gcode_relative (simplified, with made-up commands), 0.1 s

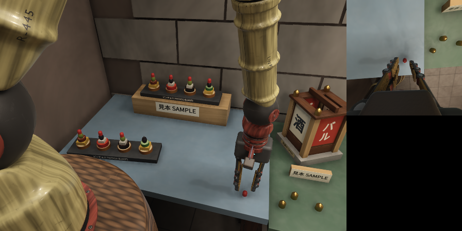R 468 -276 56, 0 1 -100, 1 -100 -1, 33. Base. Camera -76 -282 685, 75 32 -58, 36 -93 -5

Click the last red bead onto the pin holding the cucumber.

G91 G1 X0.0 Y-0.4 Z-0.1
